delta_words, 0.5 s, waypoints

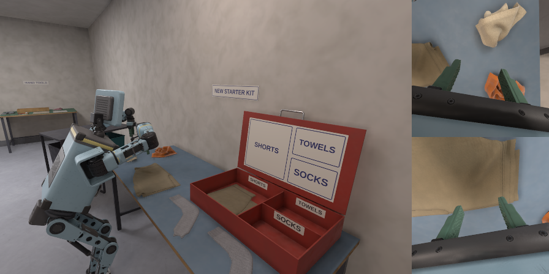R -477 556 1586, 11 99 6, -60 2 80, 64. L -674 475 1835, 1 100 0, -8 0 100, 70. Base. Camera 1561, 0 26 97, 100 -1 0

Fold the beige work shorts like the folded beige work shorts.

R left 29 down 61 away 64 tipaway 2 tipright 3 L left 20 up 7 away 12 cw 3 B500500500
